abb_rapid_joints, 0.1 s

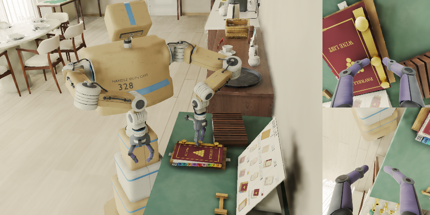R joints 96 7 -111 103 -69 1 118, 331 -102 136, 0 0 -100, 39 92 0, 36, tips 0 -27 146, 0 26 147. L joints 81 38 -110 122 -71 -20 116, 273 251 74, 0 0 -100, -56 83 0, 30, tips 0 23 146, 0 -23 146. Torso joints 582. Base. Camera 1366 -468 1007, -79 37 -48, 45 89 -6
T_ROB_R: MoveAbsJ [95.8,7.1,-110.7,103.0,-69.4,0.8,118.2], vmax, fine, tool0;
T_ROB_R: g_MoveTo 35.9;
T_ROB_R: Set_thumb [0.0,-26.6,146.1];
T_ROB_R: Set_index [0.0,25.9,146.6];
T_ROB_L: MoveAbsJ [81.0,38.4,-110.1,122.4,-71.4,-20.2,116.1], vmax, fine, tool0;
T_ROB_L: g_MoveTo 29.7;
T_ROB_L: Set_thumb [0.0,23.3,146.1];
T_ROB_L: Set_index [0.0,-23.0,146.3];
Set_torso [582.0];
Set_base [0.0,0.0,0.0];

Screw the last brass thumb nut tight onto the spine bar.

T_ROB_R: MoveAbsJ [95.5,7.0,-110.9,102.8,-69.2,0.6,118.1], vmax, fine, tool0;
T_ROB_R: Set_thumb [0.0,-27.3,146.1];
T_ROB_R: Set_index [0.0,26.7,146.5];
T_ROB_L: MoveAbsJ [80.0,38.6,-109.2,122.0,-71.8,-20.7,144.0], vmax, fine, tool0;
T_ROB_L: g_MoveTo 29.8;
T_ROB_L: Set_index [0.0,-23.1,146.2];
Set_torso [584.1];
